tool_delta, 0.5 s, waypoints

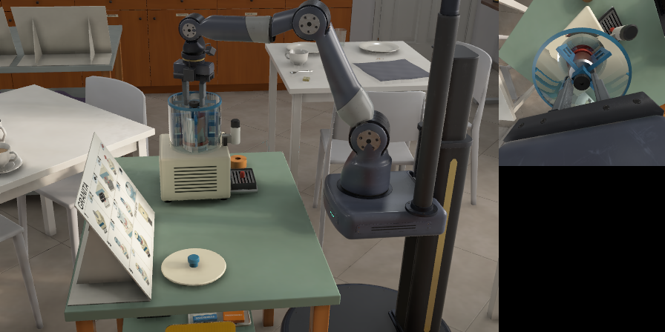R -155 661 1851, -1 100 0, 96 1 -27, 38. Base. Camera 951, 1 43 90, 100 -1 0

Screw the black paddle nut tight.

R500500500499500373500 B500500500
